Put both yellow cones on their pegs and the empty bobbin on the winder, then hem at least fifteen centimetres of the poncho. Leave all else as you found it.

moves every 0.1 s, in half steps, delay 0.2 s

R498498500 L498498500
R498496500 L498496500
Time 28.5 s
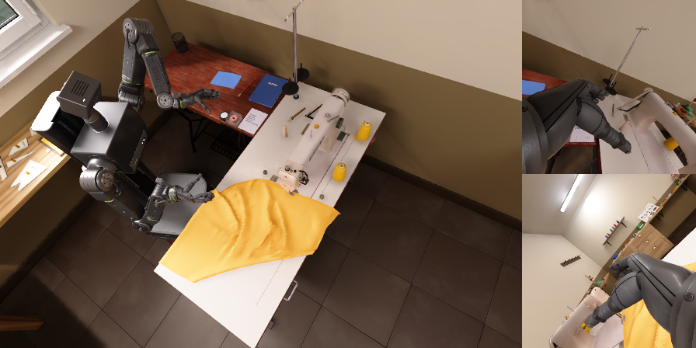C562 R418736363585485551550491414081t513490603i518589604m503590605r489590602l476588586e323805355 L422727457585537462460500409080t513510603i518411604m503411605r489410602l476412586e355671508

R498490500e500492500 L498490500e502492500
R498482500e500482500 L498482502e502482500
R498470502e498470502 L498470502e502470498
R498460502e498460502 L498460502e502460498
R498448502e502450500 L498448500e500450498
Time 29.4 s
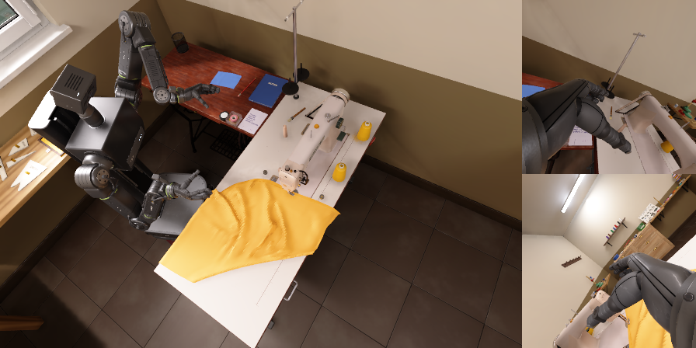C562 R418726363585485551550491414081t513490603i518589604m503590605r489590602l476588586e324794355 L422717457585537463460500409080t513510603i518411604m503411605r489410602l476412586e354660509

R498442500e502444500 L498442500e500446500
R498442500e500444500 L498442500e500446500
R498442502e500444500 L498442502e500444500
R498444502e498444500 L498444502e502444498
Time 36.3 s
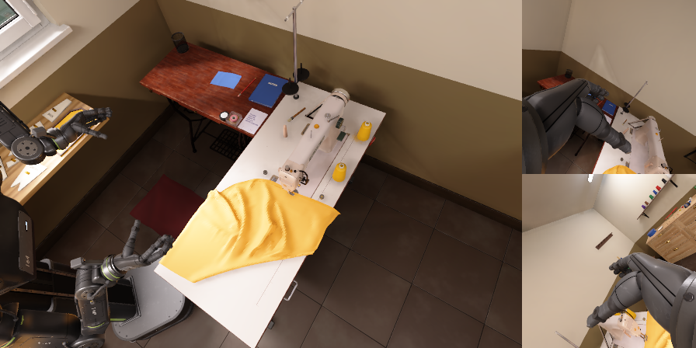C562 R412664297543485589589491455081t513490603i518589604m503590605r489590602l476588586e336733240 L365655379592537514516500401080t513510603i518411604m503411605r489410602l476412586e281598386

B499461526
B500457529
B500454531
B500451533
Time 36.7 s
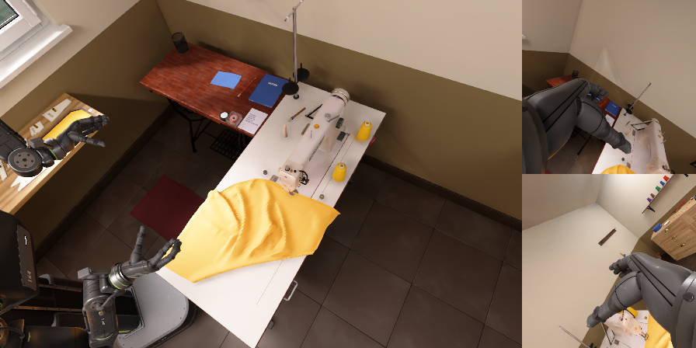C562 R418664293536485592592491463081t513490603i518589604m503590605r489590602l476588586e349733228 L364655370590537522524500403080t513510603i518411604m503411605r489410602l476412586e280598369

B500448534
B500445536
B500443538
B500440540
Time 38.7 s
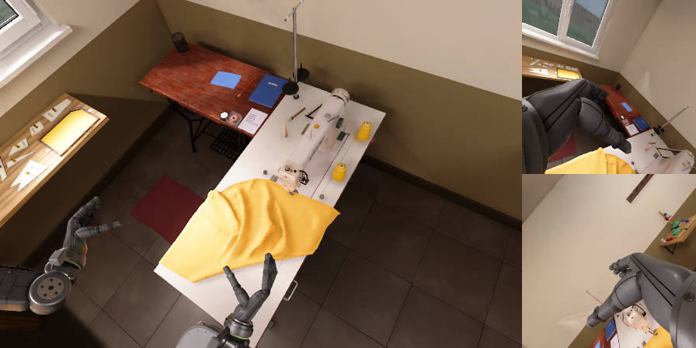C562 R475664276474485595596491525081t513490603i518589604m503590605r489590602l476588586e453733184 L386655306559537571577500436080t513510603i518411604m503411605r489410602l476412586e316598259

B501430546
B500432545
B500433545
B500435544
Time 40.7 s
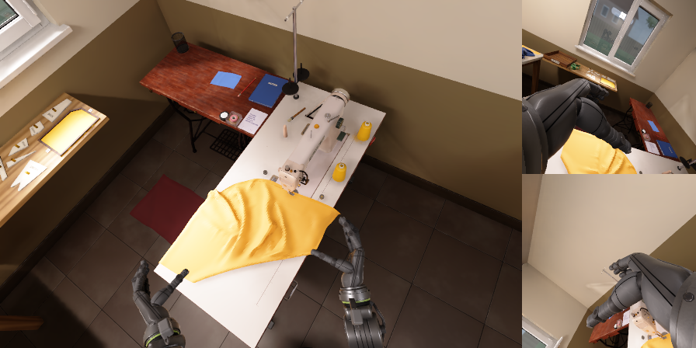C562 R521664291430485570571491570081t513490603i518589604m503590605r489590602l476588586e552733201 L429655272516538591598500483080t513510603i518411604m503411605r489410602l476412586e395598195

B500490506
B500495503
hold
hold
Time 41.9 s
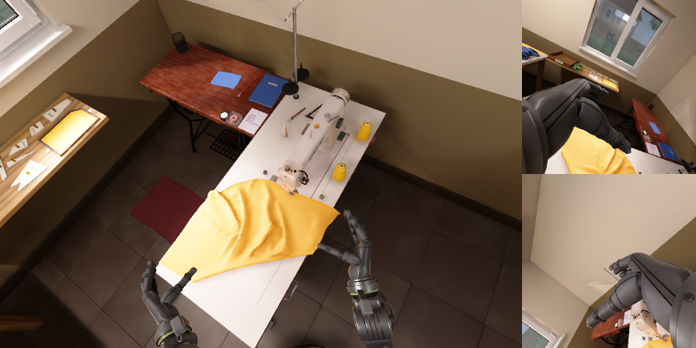C562 R525664296428485567569491572081t513490603i518589604m503590605r489590602l476588586e559733207 L434655274513537592599500486080t513510603i518411604m503411605r489410602l476412586e403598196

B516473510
B518469512
B521466513
B523462514
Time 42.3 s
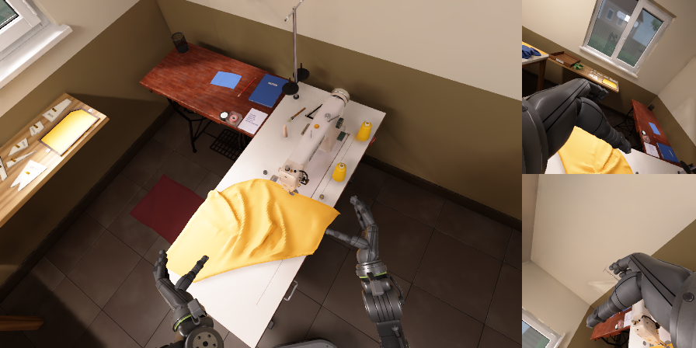C562 R531664305426485565567491574081t513490603i518589604m503590605r489590602l476588586e568733218 L440655281510537592599500489080t513510603i518411604m503411605r489410602l476412586e412598201

B524459515
B526457516
B528454517
B530451518
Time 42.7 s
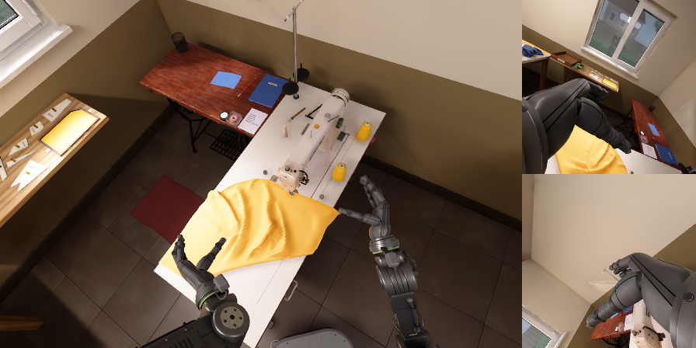C562 R540664319423485562563491577081t513490603i518589604m503590605r489590602l476588586e581733233 L450655291506537593600500493080t513510603i518411604m503411605r489410602l476412586e426598210

B532448520
B533446521
B534444521
B536442521
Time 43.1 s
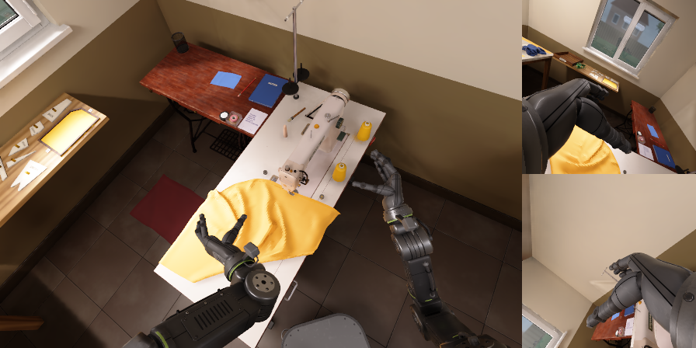C562 R549664335420485558560491580081t513490603i518589604m503590605r489590602l476588586e592733249 L461655303502537593600500498080t513510603i518411604m503411605r489410602l476412586e438598219

B537441522
B538439523
B539438524
B540436524
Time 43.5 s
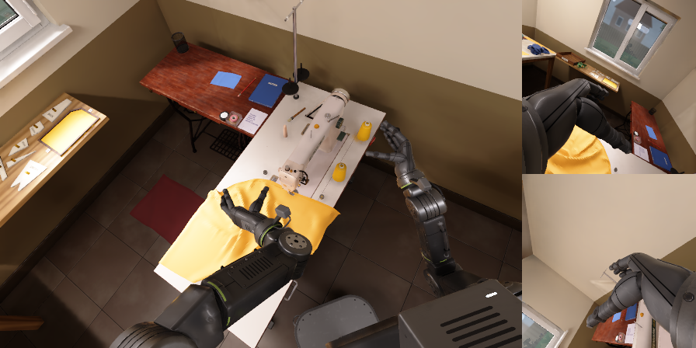C562 R560664357416485553554491584081t513490603i518589604m503590605r489590602l476588586e608733273 L474655319496537593600500505080t513510603i518411604m503411605r489410602l476412586e456598234

B540436524
B540435525
B540434525
B541434525
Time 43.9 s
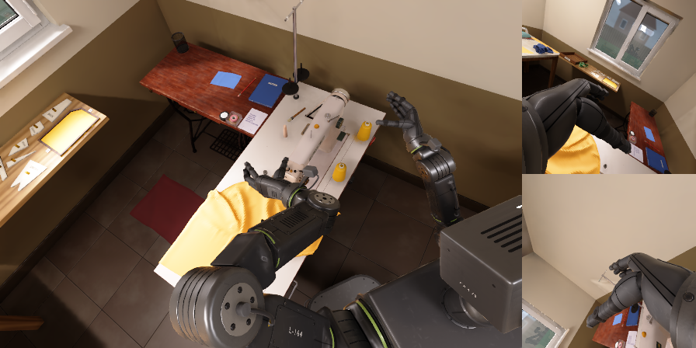C562 R570664382413485547548491587081t513490603i518589604m503590605r489590602l476588586e624733302 L487655338489537592599500512080t513510603i518411604m503411605r489410602l476412586e475598252

B541434525
B541434525
B540434525
B540435524
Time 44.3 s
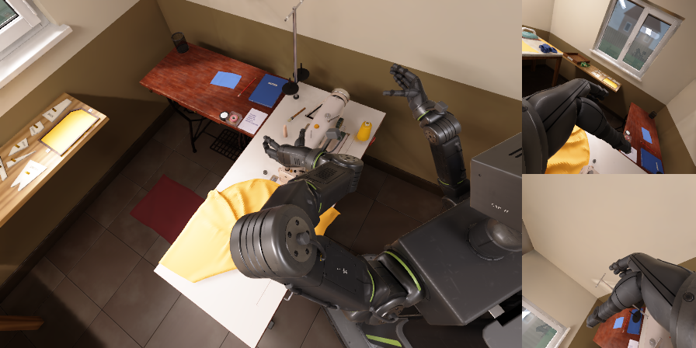C562 R579664412409485539541491591081t513490603i518589604m503590605r489590602l476588586e641733340 L500655361481537591598500520080t513510603i518411604m503411605r489410602l476412586e498598277

B540436524
B539437524
B538439523
B537440522
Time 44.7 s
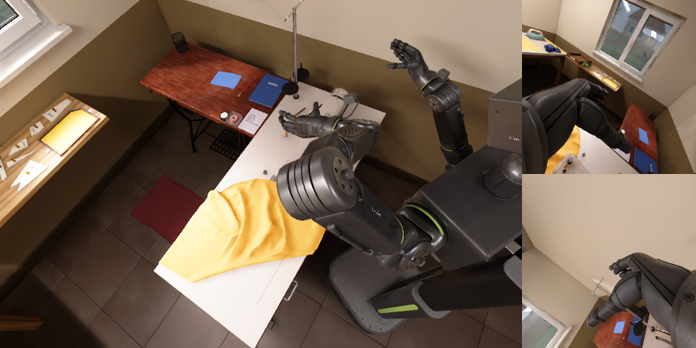C562 R586664438407485533534491594081t513490603i518589604m503590605r489590602l476588586e652733371 L511655382475537589596500527080t513510603i518411604m503411605r489410602l476412586e514598297

B536442522
B535443522
B534445521
B532448519
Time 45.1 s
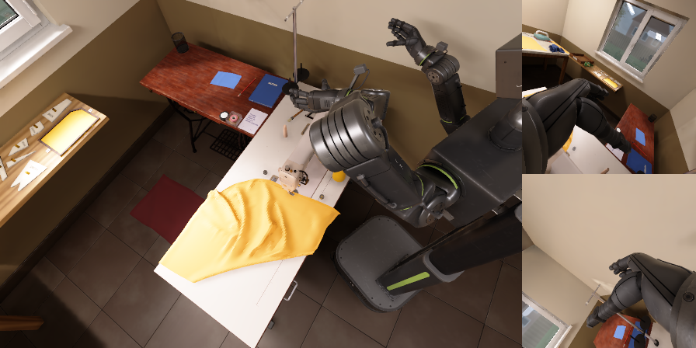C562 R589664463405485526528491596081t513490603i518589604m503590605r489590602l476588586e660733400 L518655401469537587594500533080t513510603i518411604m503411605r489410602l476412586e527598317

B530451518
B529453518
B527455517
B525458516
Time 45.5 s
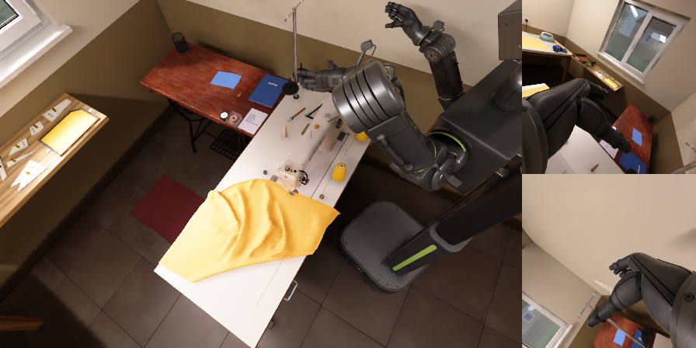C562 R592664484403485521522491597081t513490603i518589604m503590605r489590602l476588586e666733425 L524655419464537586592500539080t513510603i518411604m503411605r489410602l476412586e537598335

B523461514
B522465513
B520468512
B517471511
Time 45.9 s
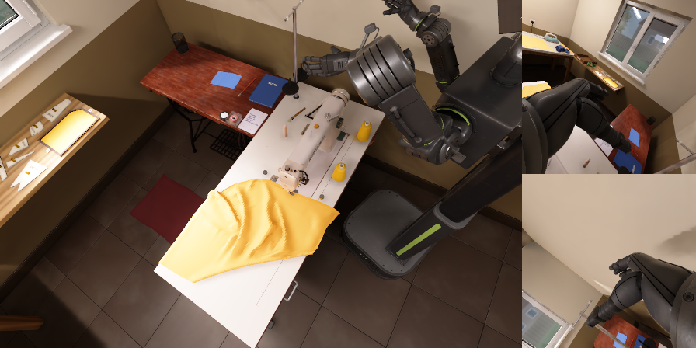C562 R593664500403485517518491598081t513490603i518589604m503590605r489590602l476588586e669733444 L528655432461537584591500543080t513510603i518411604m503411605r489410602l476412586e545598349

B515475510
B513479508
B511482506
B508486505
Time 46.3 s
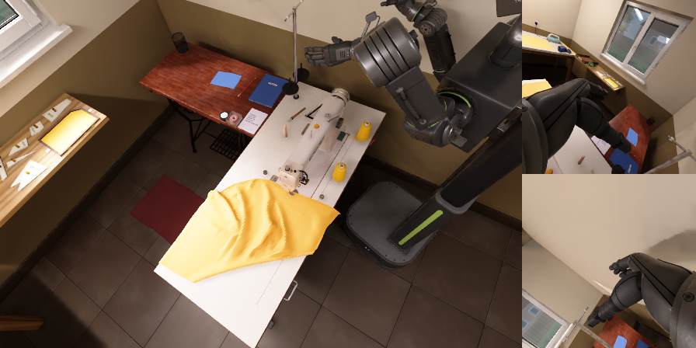C562 R592664511402485514515491598081t513490603i518589604m503590605r489590602l476588586e671733457 L530655441458537583589500545080t513510603i518411604m503411605r489410602l476412586e549598358

B506490504
B504494503
hold
hold
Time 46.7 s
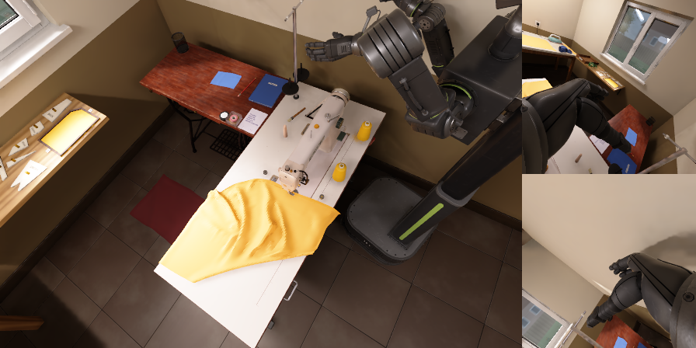C562 R592664516402485513514491599081t513490603i518589604m503590605r489590602l476588586e671733463 L530655445457538582589500546080t513510603i518411604m503411605r489410602l476412586e551598363

hold
hold
hold
hold
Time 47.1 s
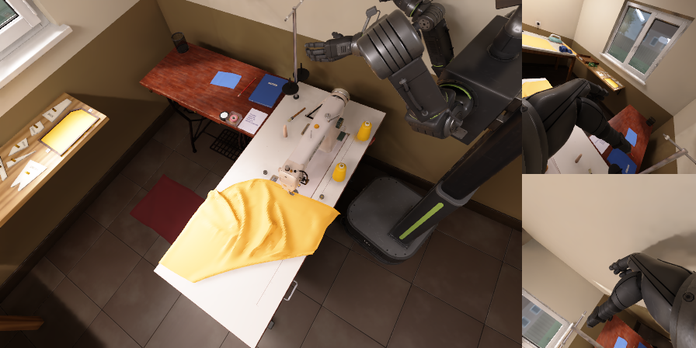C562 R592664515402485513514491599081t513490603i518589604m503590605r489590602l476588586e671733463 L530655444457537582589500546080t513510603i518411604m503411605r489410602l476412586e551598363

R499512494498502498500t500505501i500495501m500495500r500495500l500497502 L505516513508500479500t500496501i500505501m500505500r500505500l500503502
R495524487499504496500e505504485 L507534524517502459500
R488538479498506491500t500504501m500495500r500495500l500497502e514506480 L511552537527502436500t500496501m500505500r500505500l500503502
R485548474498508489500t500505501i500498500m500499500l500498501e521506480 L514564544532500425500t500495501i500502500m500500501l500502501
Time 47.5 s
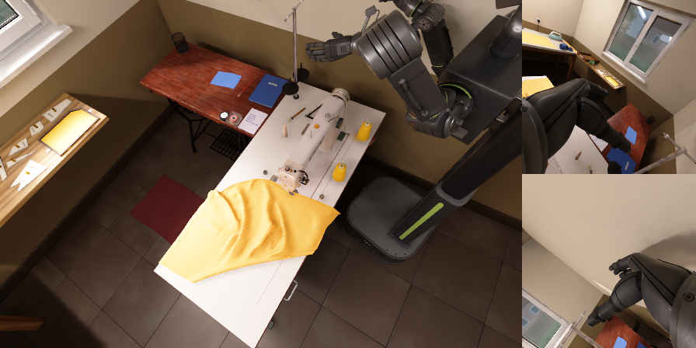C562 R592666515402486514515492599080t513493604i518585605m503586605r490586602l476586587e671733462 L531657446461538584588491546080t513508604i518415605m503414605r490414602l476414587e549600363

R484556470497510487500t500501500i500499500m500499500e521506476 L519568549533498417500t500499500i500501500m500501500e425578499
R486560467497512487500e522508474 L526568550532498413500t500499500e417596497
R487562465497512487500i500501500e522506474 L531564547533496411500i500499500e420604494
R487562463497510487500e522504474 L534560544531494410500
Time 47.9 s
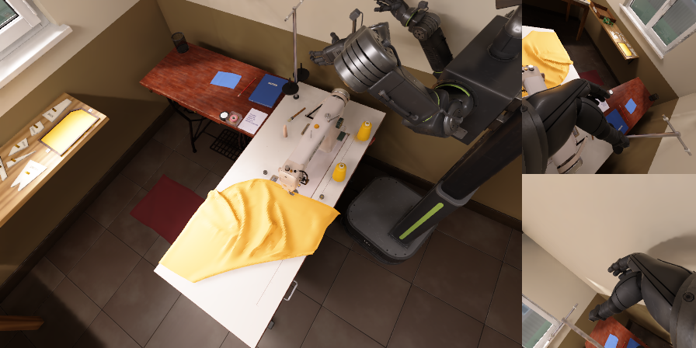C562 R589673511402492518519492598075t513496605i518583605m503584605r490584602l476584588e674734459 L533666453474537589577452542075t513504605i518417605m503415606r489416602l476416588e541607363

R488562461497508487500e522504474 L539556539529492410500
R490562461495508487500e517506467 L543554537527490410500
R492562462495508487500e516504471 L546550534527488410500
R494562460497508487500e518504473 L548546532525486409500
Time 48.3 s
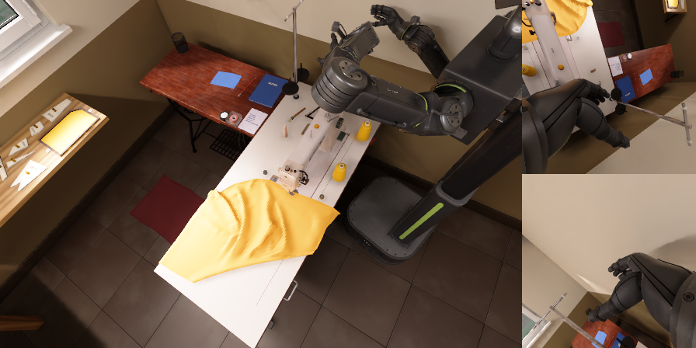C562 R587684505403500524524492597076t513495604i518584605m503584605r490584602l476584588e678735454 L539676461487530595541415532076t513505605i518416605m503416605r489416602l476416588e530621363

R494560458497508487500e518502473 L550542527521486408500
R496562458497506487500e519502477 L550540523519484408500
R497560456497506487500e520500482 L549538518515484407500
R499562457497504487500e521500480 L550538514513482407500
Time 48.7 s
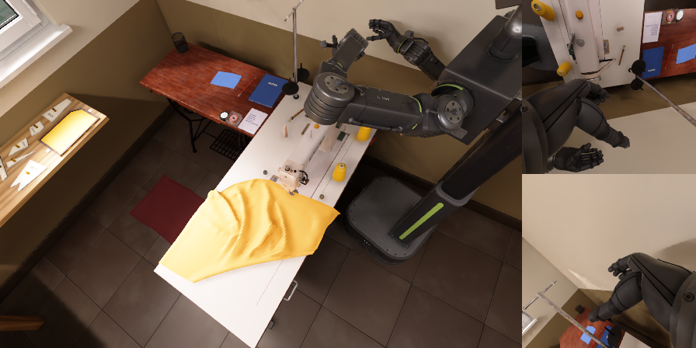C562 R586695498405508529529492596076t513495604i518584605m503584605r490584602l476584588e681736448 L547685467493521598485403520076t513505605i518416605m503416605r489416602l476416588e524634363

R501560457497504487500e518500471 L549538508511480406500
R503560456497504487500e517500465 L551538502507480407500
R505558456497502487500e522498474 L548540494503478407500
R507558455497502487500e523496476 L549540490499478408500
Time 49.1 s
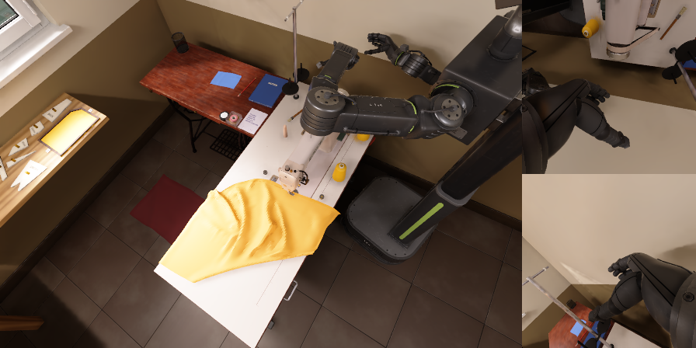C562 R585704493406515531530492595076t513495604i518584605m503584605r490584602l476584588e684736445 L554690469493518598442419511076t513505605i518416605m503416605r489416602l476416588e522642362

R509558455497500487500e523496476 L548544483496478409500
R509558455497500487500e523496470 L548546477492478409500
R511558455495498487500e523494470 L545550468488478410500
R511558455494498489500e524494470 L543552460484478411500
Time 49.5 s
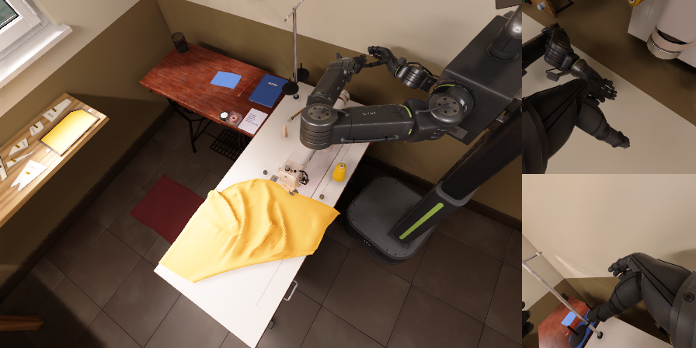C562 R586714485408522532531491595076t513495604i518584605m503584605r490584602l476584588e688735440 L561697468491523597409459501076t513505605i518416605m503416605r489416602l476416588e520654360

R513558456496498489500e526492473 L538554453479478412500
R516558454496496489500e528492475 L535558448477476412500
R517556455497496487500e529490477 L531560441473476413500
R519556455494494489500e529490479 L525564436471474414500
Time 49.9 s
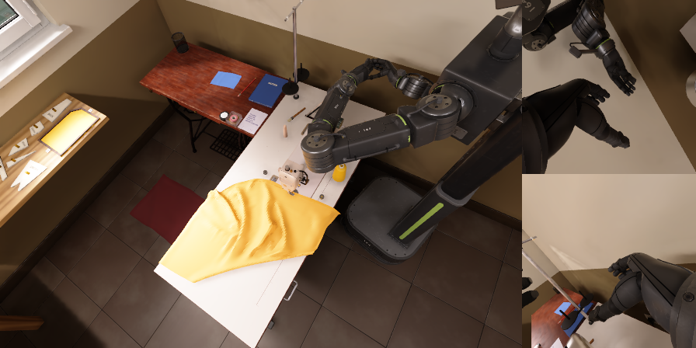C562 R588724478409529531530492595076t513495604i518584605m503584605r490584602l476584588e692735435 L568706461494536593401508490076t513505605i518416605m503416605r489416602l476416588e522673352

R519556455494494489500e528490481 L519568428466474415500
R521556455494494489500e529488486 L513572425464474417500
R521554455496492489500 L506574420462472419500
R523554458497492487500 L501574416461470421500
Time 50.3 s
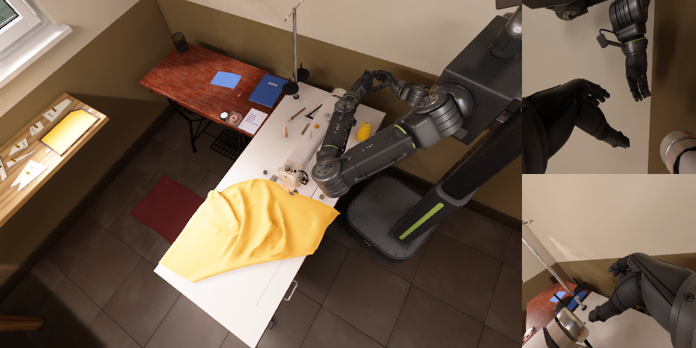C562 R591735470411537527526492596076t513495604i518584605m503584605r490584602l476584588e698732431 L572719449504554584422554469076t513505605i518416605m503416605r489416602l476416588e532691336

R523556458494490489500 L494576411459468422500
R525556456494490489500 L488578410459466422500
R525556456494490489500 L482578407459466422500
R527554459494490489500 L479578404458462424500
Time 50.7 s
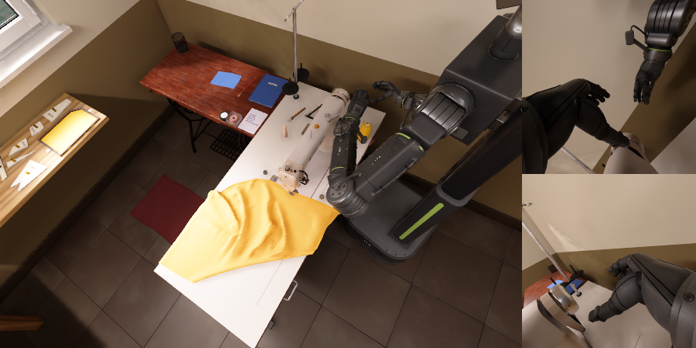C562 R594744463412543521520493598076t513495604i518584605m503584605r490584602l476584588e703730429 L571731435518567572459572444076t513505605i518416605m503416605r489416602l476416588e542693323

R527554459494488489500 L471576402460460424500
R526554461494486489500 L468576399460458426500
R526552462494486489500 L460574398462454427500
R524550464494488491500e521490508 L454574395463450429500
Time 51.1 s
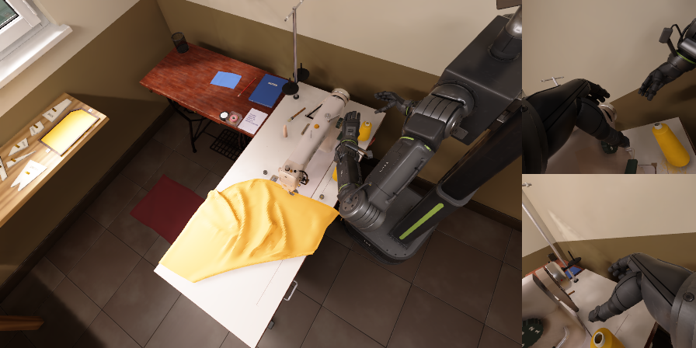C562 R599753455414549514514495599076t513495604i518584605m503584605r490584602l476584588e707728429 L567744418534570563504565424076t513505605i518416605m503416605r489416602l476416588e548689313

R521546468494488491500 L448572393465446430500
R518542471496488491500 L445572391469444432500
R515538475495490493500 L443568392472442435500
R513536478495490493500 L442566396476440440500
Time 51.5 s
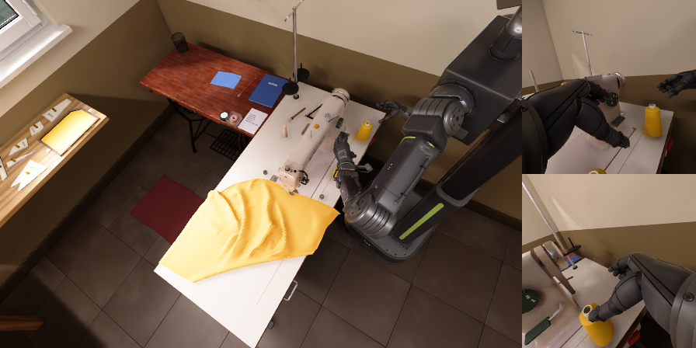C562 R602761450416554507507497600076t513495604i518584605m503584605r490584602l476584588e711726430 L559755401544566561548539422076t513505605i518416605m503416605r489416602l476416588e551682308

R510532482497492495500 L446558407480444447500
R507526487497492495500 L453552421485450456500e503492495
R502520492 L467542444488462467500e505502497
R497516495 L479534465490472478500
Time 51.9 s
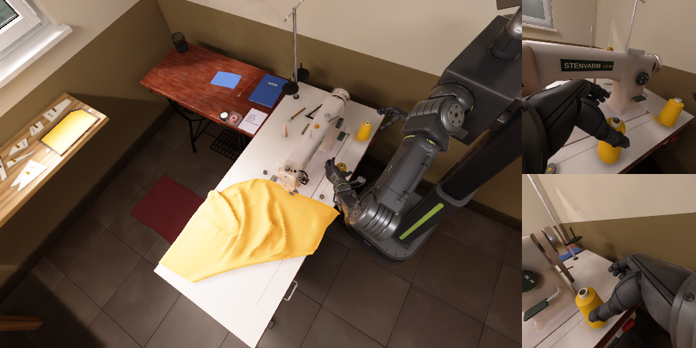C562 R604767446418557502502499600076t513495604i518584605m503584605r490584602l476584588e712726430 L550765385544559568579511439076t513505605i518416605m503416605r489416602l476416588e552679306

L489522483495484487500
hold
L500504498498496498500
L502500500
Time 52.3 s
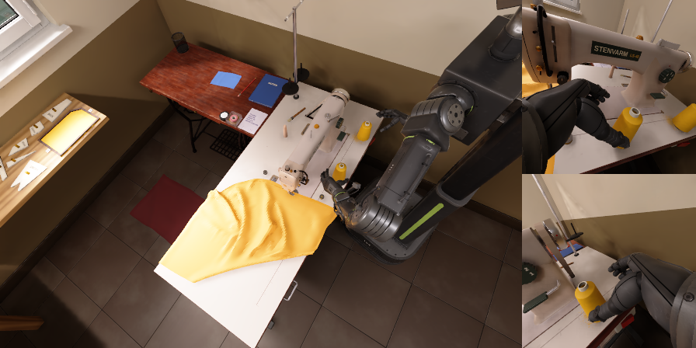C562 R603769445418558500500500600076t513495604i518584605m503584605r490584602l476584588e711726430 L547769381541557571586500449076t513505605i518416605m503416605r489416602l476416588e553680305

hold
hold
hold
hold
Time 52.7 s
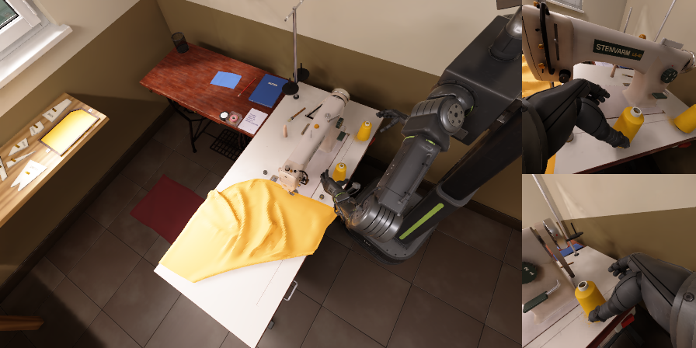C562 R603769445418558500500500600076t513495604i518584605m503584605r490584602l476584588e711726430 L547769381541557571587500450076t513505605i518416605m503416605r489416602l476416588e553680305

hold
L504498503
hold
hold
R502500502
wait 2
R483512503t500506500i500495500m500495500r500495500l500498501 L511512517t500495500i500505500m500505500r500505500l500502501
R465526503l500494503 L520524533l500506503
R449538502i500495500m500495500r500495500 L529536549i500505500m500505500r500505500
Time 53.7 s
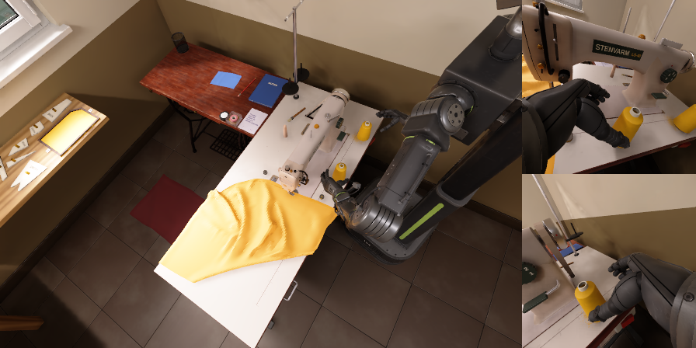C562 R603769445418558500500500600076t513495604i518584605m503584605r490584602l476584588e711726430 L547769381541557571587500450076t513505605i518416605m503416605r489416602l476416588e553680305

R443542500t500503500i500496500m500495500r500496500l500498501 L532540554t500496500i500504500m500505500r500505500l500502501
R447538501t500506500m500498500l501498501 L530538551t500495500m500502500l500502501
R454532503t500502500m500498500 L526532542t500498500m500502500r500502500
R471520502t500505500i500498500m500499500r500499500 L517520528t500495500i500503500m500502500
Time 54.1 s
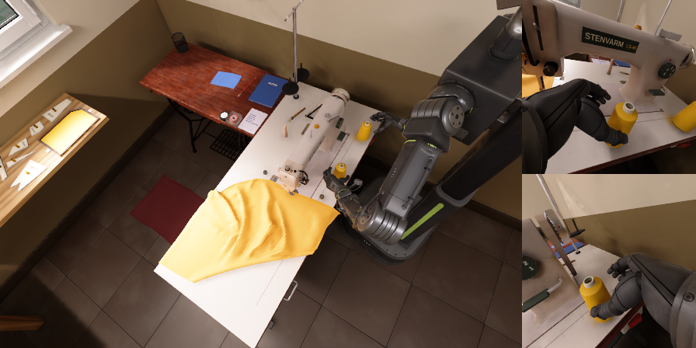C562 R596774445418557501500500600064t513501604i518578605m503578605r490578602l476579590e703730429 L551774387541557571587500450065t513499605i518422605m503422605r490421602l476421590e558688305

Rt500498500i500499500 Lt500501500i500501500m500501500
Rm500499500 Lt500501500
Rt500502500i500498500m500497500r500497500l500498501 L502500502t500498500i500502500m500503500r500503500l501503501
Rt500505500i500495500m500495500r500495500l500495501 Lt500496500i500504500m500505500r500505500l501505501
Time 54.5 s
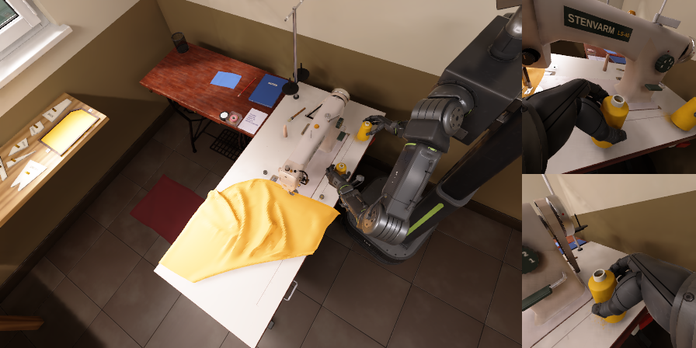C562 R590778446418558500500500600058t513505605i518575605m503576605r490577602l477577591e697732429 L554778393541557571587500450058t513496605i518425605m503424605r490424602l476423591e562695306

Rt500505500m500495500r500495500 Lm500505500r500505500
Rt500504500i500495500m500495500r500495500l500495500 Lt500496500i500504500m500505500r500505500l500504500
Rt500504500i500495500m500495500r500495500l500496500 Lt500496500i500505500m500505500r500505500l499504500
Rt500504500i500495500m500495500r500495500l500496500 Lt500496500i500505500m500505500r500505500l499504500
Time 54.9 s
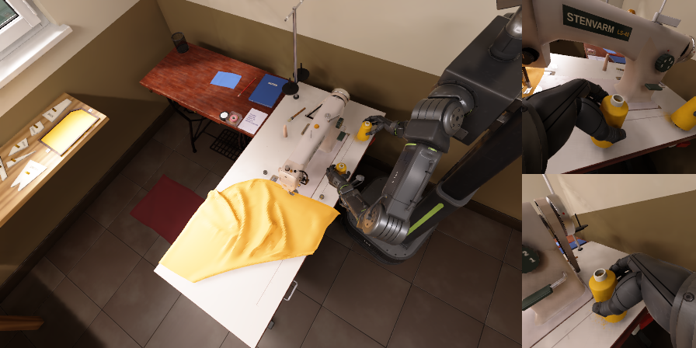C562 R590778445418558500500500600051t513508605i517572605m504572605r490572602l477573592e697732429 L554778393541557571587500450052t513493605i517428605m504428605r490428602l477427592e562696306

Rt500504500i500495500m500495500r500495500l500496500 Lt500496500i500505500m500505500r500505500l500504500
Rt500499500i500495500m499500500r500495500l500496500 Lt500501500i500505500m500501500r500505500l500504500
Rt500505500i500498500m500499500r500495500l500496500 Li500505500r500505500l500504500
Rt500515498i500495499m500497499r500497500 Lt500494500i500502500m500502500r500504500l500504500
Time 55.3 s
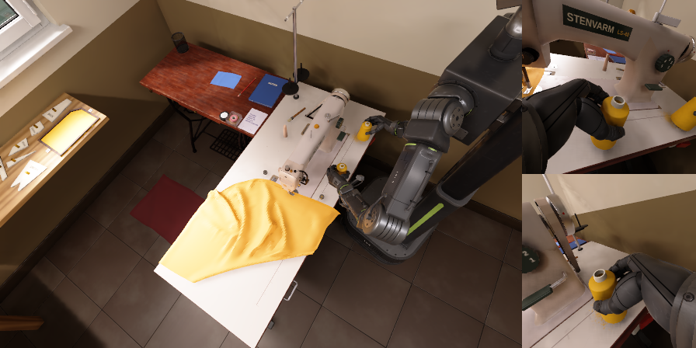C562 R590778445418558500500500600044t513510605i518566605m503567605r490566602l477567592e697732429 L554778393541557571587500450044t513490605i517434605m504433606r490434602l477433592e562696306

Rt501524496i500491499m500494499 Lt500484498i500504499m500504499
Rt501524495i500490498r500497499 Lt501475495i500508498m500506498
Rt501524495i500487498m500492499l500497500 Lt501475495i500510498r500503499
Rt500523495 Li500513498m500508498l500502500
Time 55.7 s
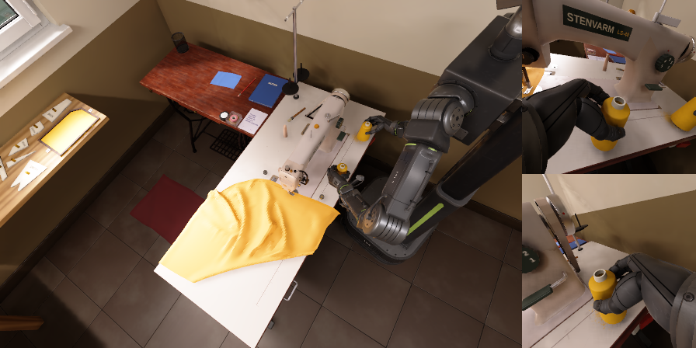C562 R590778445418558500500500600042t514512605i518566605m503567605r490565602l477564592e697732429 L554778393541557571587500450043t513490605i518435606m504434605r490437602l477437592e562696306

Rm501491498 Lm500509498
Lt500477495l500502500
hold
hold
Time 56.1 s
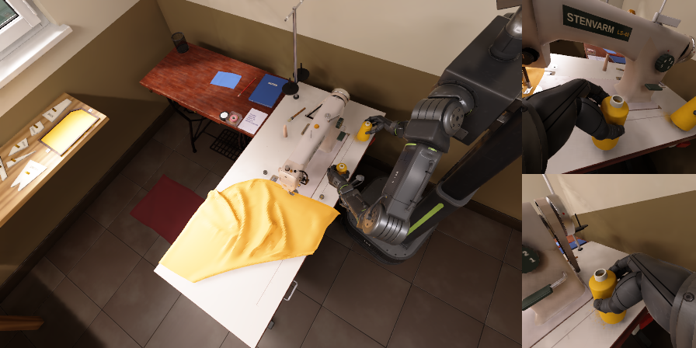C562 R590778445418558500500500600041t514512605i518565605m503567605r489565602l477562592e697732429 L554778393541557571587500450040t514488604i518435605m503434605r489436602l477438592e562696306

R500484510 L507472507503504496500
R498470522e507500516 L513444515504510493500
R492456547 L524412532507518485500
R487454571 L535392546511526478500
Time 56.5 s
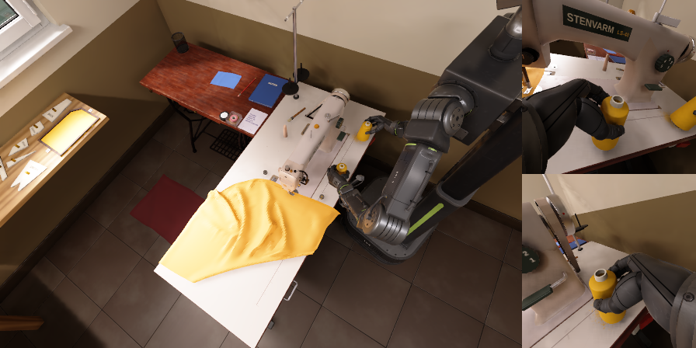C562 R590778446418558500500500600041t513512605i518565605m504567605r489564602l477561592e697732429 L554778393541557571586500450040t514488605i518436605m503434605r489436602l477439592e562695306

R480454590500500498500 L539382559515530475500
R474458599 L542378566516532473500
R467460599e474508568 L538378571516530473500t499477495i499512498m501508499
R463460599500500498500 L535380577515526475500
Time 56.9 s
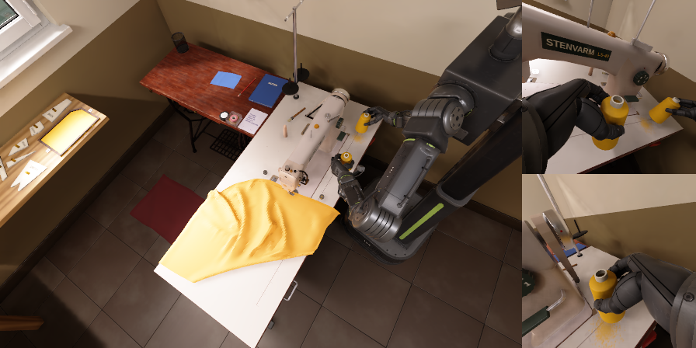C562 R588771455419558500500500600041t513512605i518565605m504567605r489564602l477561592e697733434 L559762399555549568580494440040t514488605i518436605m503434605r489437602l477439592e552685307

R458460595 L528382581517522479500
R454458593498498498500 L521384588516516483500
R451456590e448500573 L507388593513510486500
R447454587e444496574 L496392601510504490500
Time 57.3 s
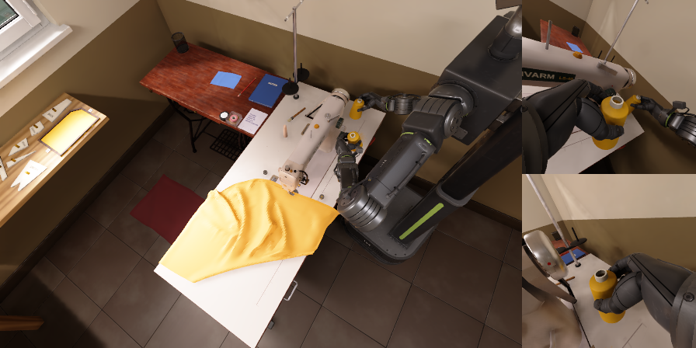C562 R582765471419559500500500600041t513512605i518565605m504567605r489564602l477561592e692734445 L565742411571534562568489428041t513488604i518435605m504434606r489436602l477439592e544678312

R444452582500500498500 L480404606509498496500
R441448580500498498500 L469414612506494501500
R438446575 L453428617503488507500
R434444572500498498500e428484561 L443442619498484510500
